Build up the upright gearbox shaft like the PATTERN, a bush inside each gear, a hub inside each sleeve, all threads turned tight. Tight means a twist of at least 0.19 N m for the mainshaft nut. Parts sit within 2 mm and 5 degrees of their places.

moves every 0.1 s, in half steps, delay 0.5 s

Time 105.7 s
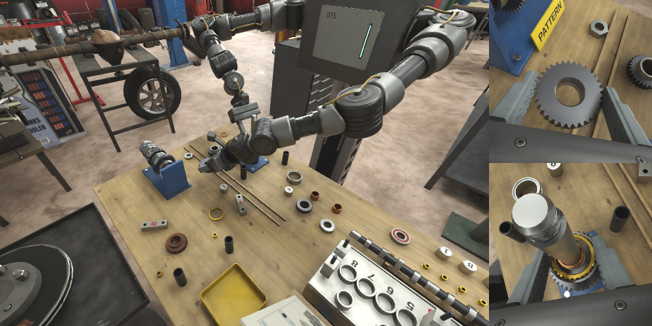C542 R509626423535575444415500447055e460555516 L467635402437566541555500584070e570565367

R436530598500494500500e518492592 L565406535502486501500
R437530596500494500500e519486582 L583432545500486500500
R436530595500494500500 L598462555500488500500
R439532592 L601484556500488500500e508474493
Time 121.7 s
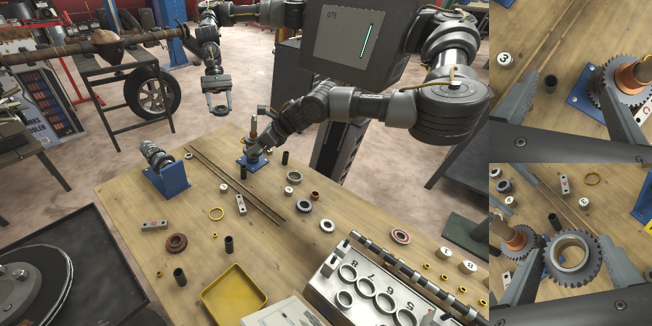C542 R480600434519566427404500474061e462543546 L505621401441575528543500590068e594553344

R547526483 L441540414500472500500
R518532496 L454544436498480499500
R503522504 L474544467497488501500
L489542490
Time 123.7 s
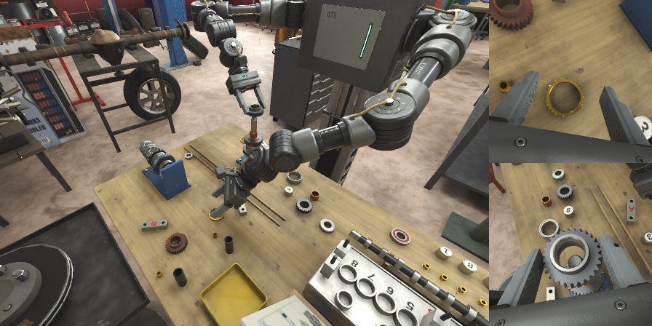C542 R510595422539566436415500447061e459542524 L476643358434575498497500600068e580567358

R500578500 L498544499
R500568500 L500550500
R500548500 L500544500
R501534503 L502526501
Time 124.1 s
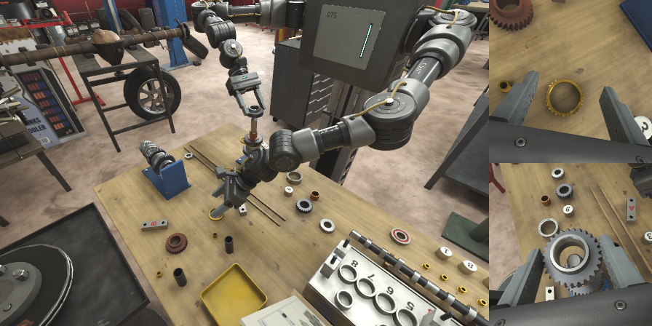C542 R510598422539566436415500448061e459543524 L476643358434575498497500600068e580567358

R502528501 L502508501500500500472
R502528501e503512495
R500528500 L500500500
R500518500
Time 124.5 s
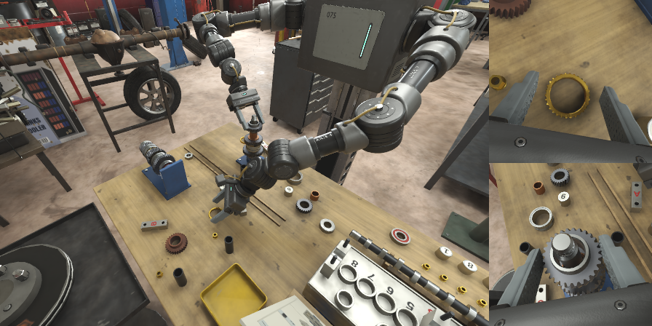C542 R510612422540566436415500447061e460553523 L476651358435576498497500600068e578571361

hold
hold
hold
hold
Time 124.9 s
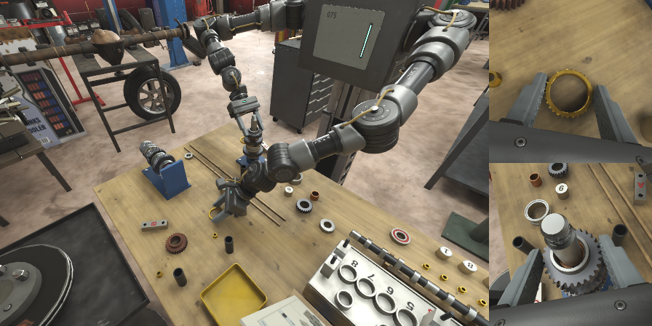C542 R510618422539566436415500447061e461557523 L476654358435576498497500600052e578573363

hold
R500498500500500500512 L502474501500502500500
R499498502 L502444501500506500500
R498498504 L504408506500518500500
R497496510 L512392520502528501500
R490494520 L531392545502532501500
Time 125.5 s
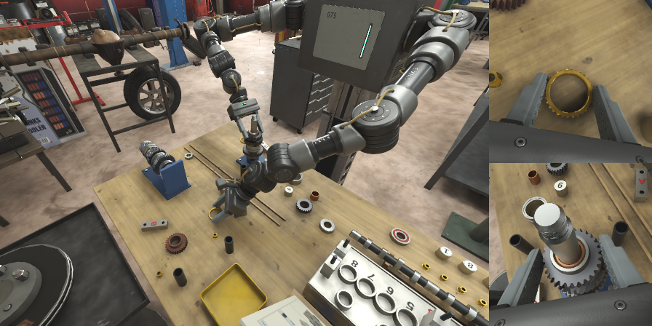C542 R510621422539566436415500448061e461558523 L476654358435576498497500600051e578573363

R482492531502498501500 L548408574501532498500e540434453
R471494557505496503500 L556418592501524498500e536438460
R467500582507494504500 L557424599501516498500
R478524596509494505500 L555428600
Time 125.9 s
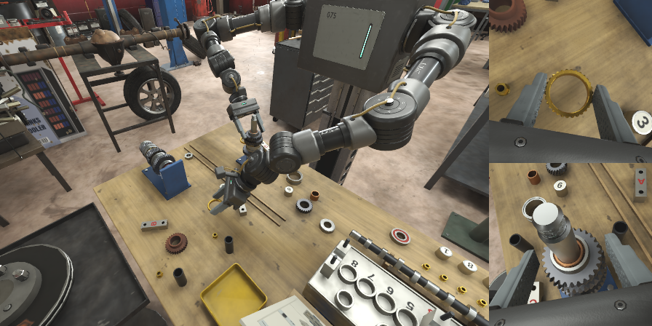C542 R510621422539566436415500448073e461558523 L476643359434575502503500600051e580567358

R492550599508494506494 L549424602500498500500
R502566598508494506500 L545426601500488500500
R502566589509494505500 L543428601500480500500
R503564569507494504500e512508533 L544434603501472498500
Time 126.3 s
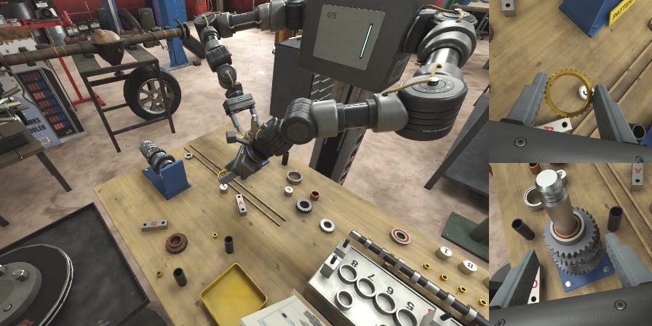C542 R505619431540568438416500446073e461555530 L486621374436575515524500597051e587553348

R502560544505496503500e507512513 L542442602501468498500
R500550522504498502500 L538458598500472500500
R499538506 L533476589500480500500
R500520500 L523496566e440460573
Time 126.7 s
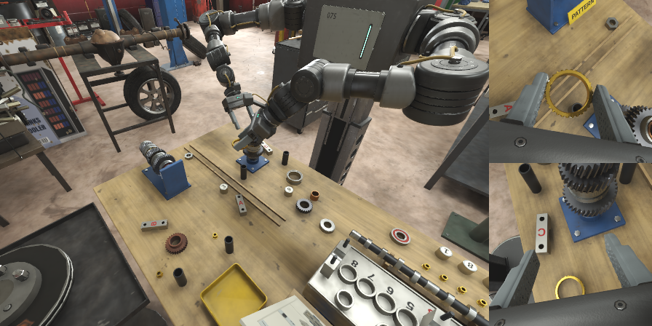C542 R503628449539572443418499443072e463555546 L495608393436575514522500598051e589543346

R501508498 L514510543e462470552
L508510520500498500500
hold
hold
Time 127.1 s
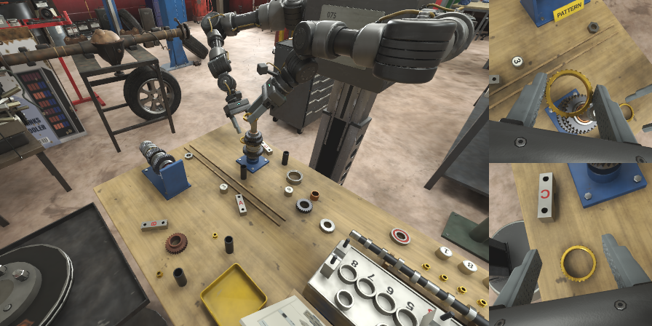C542 R503641460539575447420500440067e465558551 L505595416434575500500500600051e574530357

hold
hold
L500518500
L500540500
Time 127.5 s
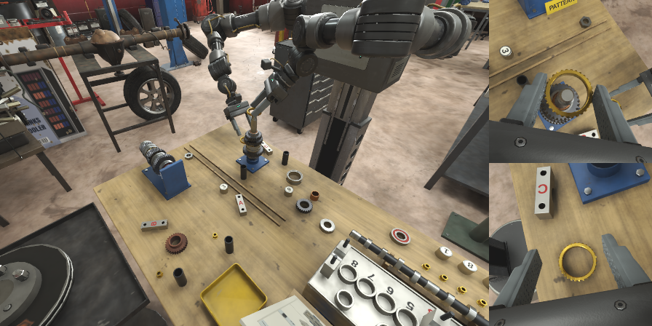C542 R503643460539575447420500440067e465560550 L507596424434575498497500600051e566524368

L500564500
L500578500
L502574501
L502556501
L502538501
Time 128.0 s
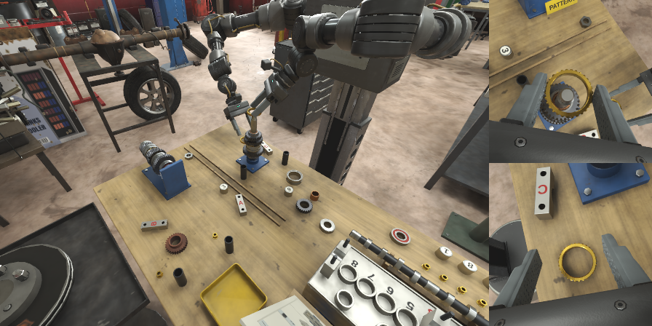C542 R503643460539575447420500440067e465560550 L507598424434575498497500600051e565525369

L502526501
L502512501
hold
hold
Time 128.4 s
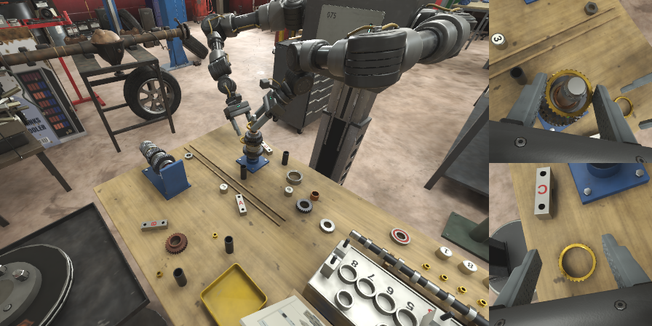C542 R503643460539575447420500440067e465560550 L507612424434575498497500600051e565538368

L500500500500500500500
hold
hold
hold
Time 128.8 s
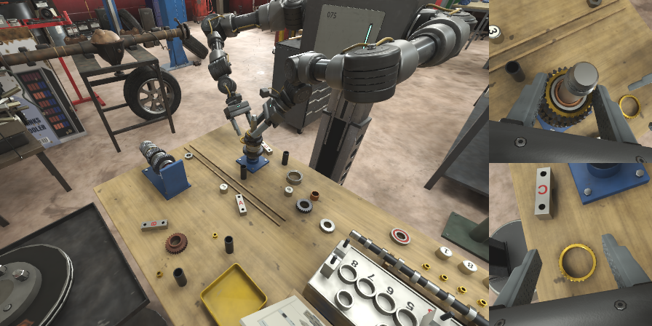C542 R503643460539575447420500440067e465560550 L507618424434575498497500600051e565544367

hold
hold
hold
hold
L500500500500500500513
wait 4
L504500500
L513498497501500498500
L528494494
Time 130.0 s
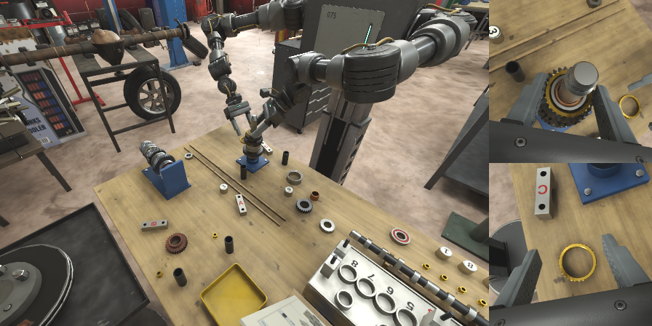C542 R503643460539575447420500440067e465560550 L507618424434575498497500600057e565544367

L547492483500498500500
L565496452500490500500
L576506422500484500500
L576518400499480502500
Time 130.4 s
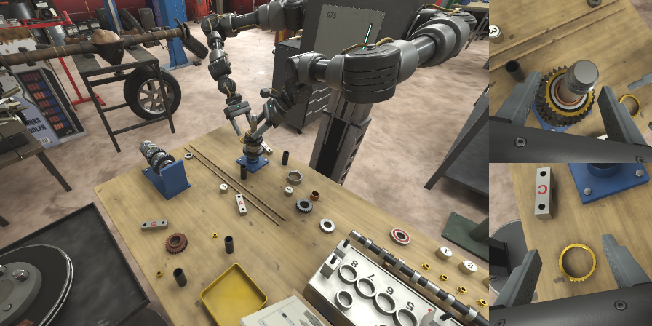C542 R503643460539575447420500440067e465560550 L508618424434575498497500600064e565544367

L573528392499476502500
L570532390500472500500e573516441
L567534391498470499497e577518443
L565534390498468499500e586522445
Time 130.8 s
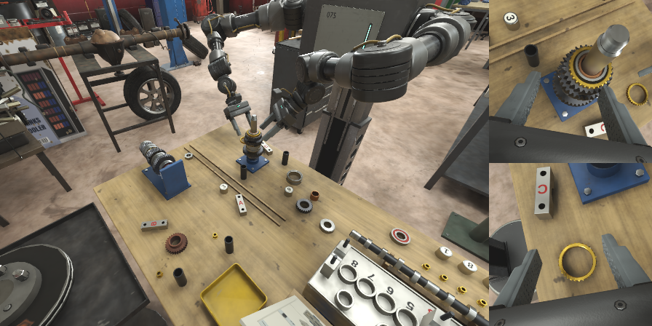C542 R503643460539575447420500440067e465560550 L519617417434575495492500600064e568542363

L566536392500466500500e594524449
L567538391500462500500e589524458
L565538390500458500500e583522466
L565544394501458498500e581520474
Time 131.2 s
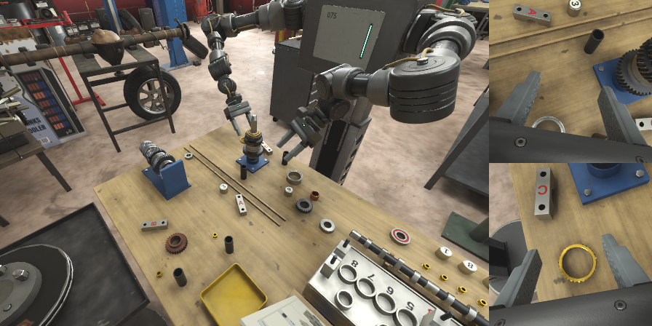C542 R503643460539575447420500440067e465560550 L534623394436575483475499597064e583545350

L564544398501458498500e582520477
L556538408501466498500e594520479
L546530423500478500500e601516482
L532528447500490500500
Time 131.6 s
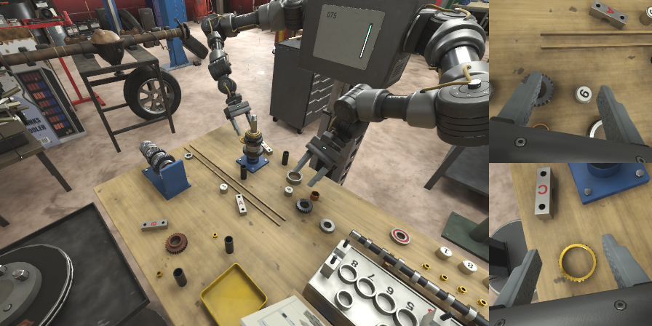C542 R503643460539575447420500440067e465560550 L548630371442575467450500587061e602550339

L518526469
L505514489
hold
L496498503
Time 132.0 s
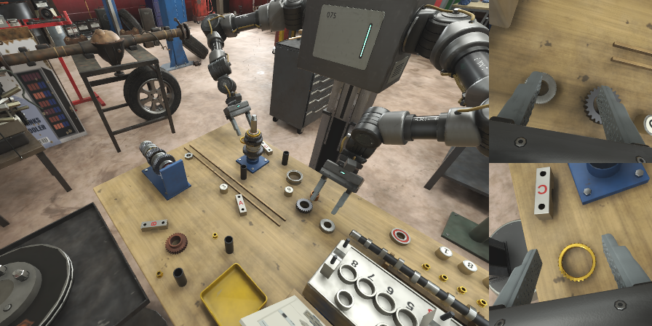C542 R503643460539575447420500440067e465560550 L559638353453576455430500572061e620554334

hold
hold
L500514500
L500536500
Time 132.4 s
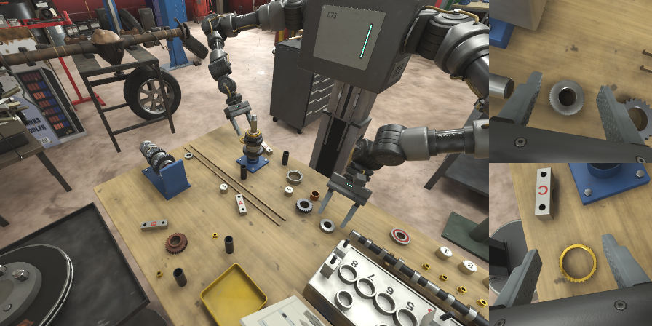C542 R503643460539575447420500440067e465560550 L564643345455576452427500568061e633557332

L500548500
L500544500
L500530500
hold
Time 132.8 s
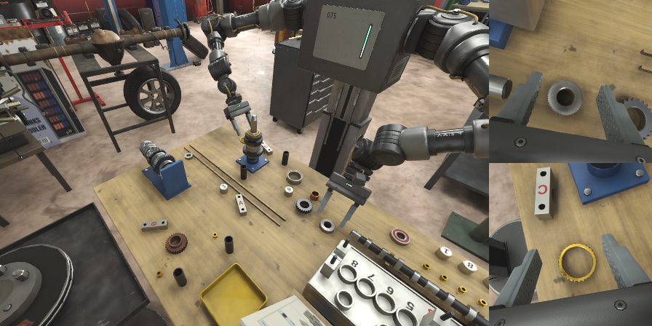C542 R503643460539575447420500440067e465560550 L564643345455576453427500569061e634557332

hold
L499500502500500500473
hold
L500500500
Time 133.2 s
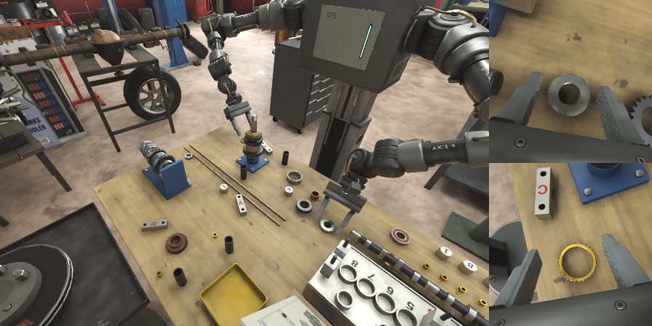C542 R503643460539575447420500440067e465560550 L564653345455576453427500568061e635562333

hold
hold
hold
hold
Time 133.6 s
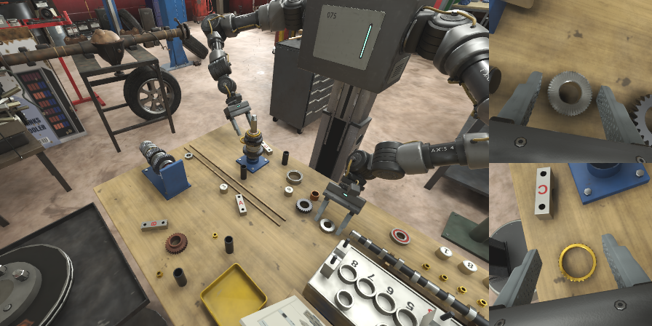C542 R503643460539575447420500440067e465560550 L564653345455576453427500569061e635563333

hold
L500474500
L499444502500502500500e502468492
L498412504500510500500e506442488
L492392512498518499500e498426486
L474398538498522499500e454428492
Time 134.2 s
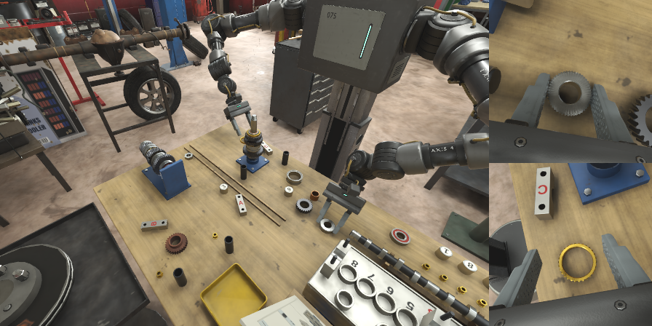C542 R503643460539575447420500440067e465560550 L564653345455576453427500569045e635563334

L450414567500524500500e402428504
L436432586500526500500e367430515
L429444594498526499500
L428448598498526499500
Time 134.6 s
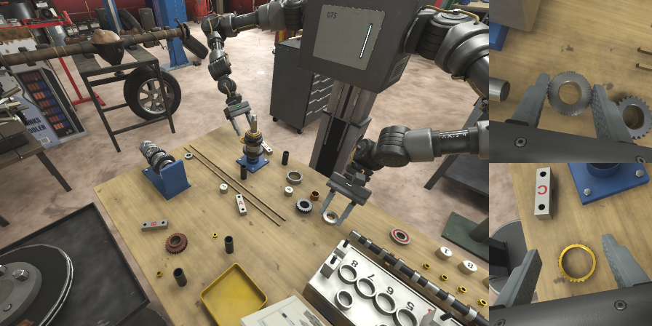C542 R503643460539575447420500440067e465560550 L563643345453576454429499571045e636557332

L430448597499526497500
L432448598500528500500
L432448598500528500500e412444558
L432450598500526500500
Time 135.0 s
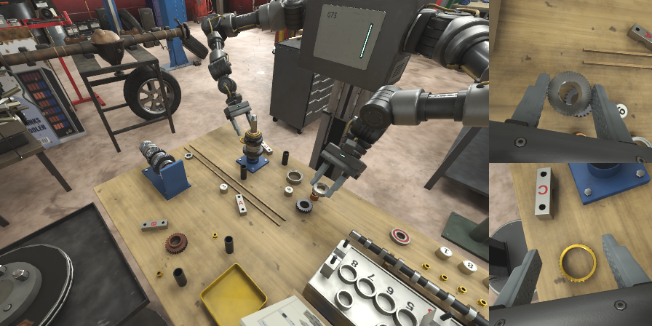C542 R503643460539575447420500440067e466560550 L553623360445575464445499584045e620542332

L429448599500526500500
L431450600502528501500
L432450598502528501500
L434448594502526501500e459468549
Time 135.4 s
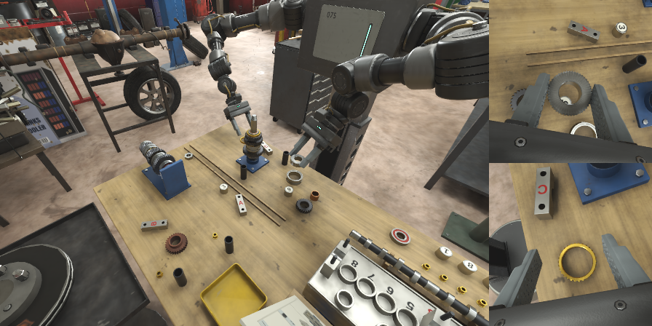C542 R503643460539575447420500440067e465560550 L538613380439576475462500593045e593530343

L436450591500524500500e460468552
L441458584499518502500e459478553
L448472575501510503500e461484554
L470500545502504501500
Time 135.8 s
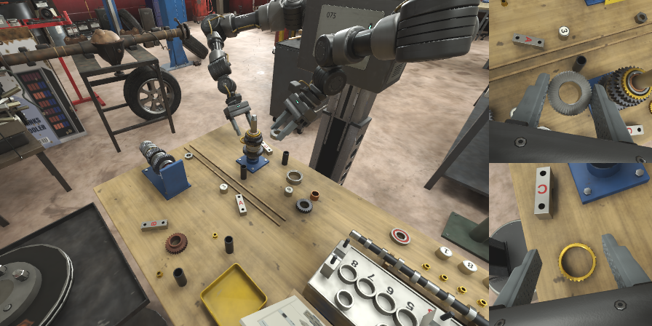C542 R503643460539575447420500440067e465560550 L523602401436576487481500598045e579521355

L489522517500502500500
L500520500
L502508496
hold
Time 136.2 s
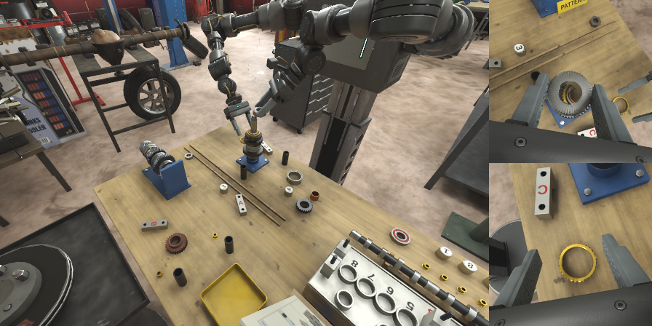C542 R503643460539575447420500440067e465560550 L510593420435576497496500600045e570515366

hold
hold
L500510500
L501522498
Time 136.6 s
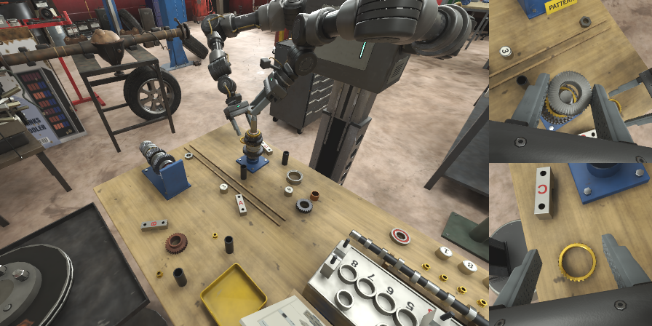C542 R503643460539575447420500440067e465560550 L507596424435576498497500600045e565517371

L501528498
L502526501
L501526503
L501528503
